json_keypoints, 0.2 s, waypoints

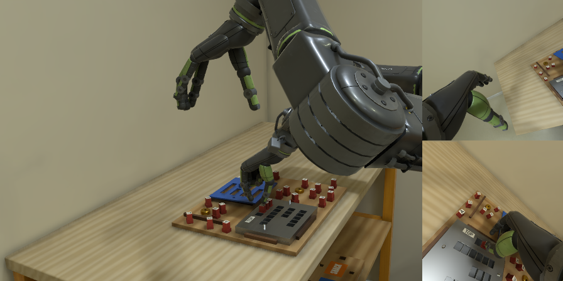R 484 -42 69, 0 -1 -100, 99 -13 0, 9, tips 14 30 124, 16 64 125, 7 44 67, -10 41 59, -22 41 54. L 442 254 369, 0 0 -100, -100 0 0, 96, tips 15 12 123, 21 -106 124, 4 -106 125, -13 -107 122, -28 -104 102. Base. Camera 147 936 515, 40 -87 -27, -91 -41 -5
{"right": {"points": [484.1, -41.2, 189.5, 469.5, -40.4, 69.5, 497.7, -44.1, 69.4], "thumb": [14.5, 30.4, 124.0], "index": [15.8, 64.0, 125.1], "middle": [6.7, 43.9, 66.6], "ring": [-10.3, 41.3, 59.2], "little": [-22.0, 40.9, 53.5]}, "left": {"points": [442.4, 254.2, 489.2, 384.2, 254.2, 369.3, 500.2, 254.2, 369.1], "thumb": [15.0, 12.0, 123.1], "index": [21.1, -105.6, 124.2], "middle": [4.0, -106.2, 125.3], "ring": [-12.6, -106.9, 121.5], "little": [-28.2, -104.4, 102.2]}, "base": [0.0, 0.0, 0.000]}

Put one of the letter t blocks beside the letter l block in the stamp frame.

{"right": {"points": [571.6, 7.5, 199.5, 556.2, 3.0, 79.5, 585.5, 12.3, 79.4], "thumb": [15.4, 28.6, 124.0], "index": [15.7, 65.6, 125.0], "middle": [6.8, 43.0, 70.0], "ring": [-10.3, 40.5, 64.6], "little": [-21.0, 38.7, 58.9]}, "left": {"points": [442.4, 254.1, 489.3, 384.2, 254.2, 369.4, 500.2, 254.2, 369.2]}}
